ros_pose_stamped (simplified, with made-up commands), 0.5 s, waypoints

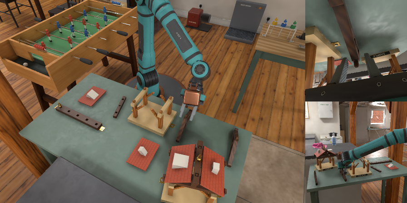R 324 555 74, 66 25 -71, -36 93 0, 40. Camera 880 903 825, -49 -50 -71, -72 70 0
pose: {position: {x: 0.3236, y: 0.5548, z: 0.0739}, orientation: {x: -0.170, y: 0.908, z: 0.068, w: 0.376}}
gripper: {position: 0.0400}

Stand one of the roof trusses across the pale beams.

pose: {position: {x: 0.3303, y: 0.5577, z: 0.0544}, orientation: {x: -0.170, y: 0.908, z: 0.068, w: 0.376}}
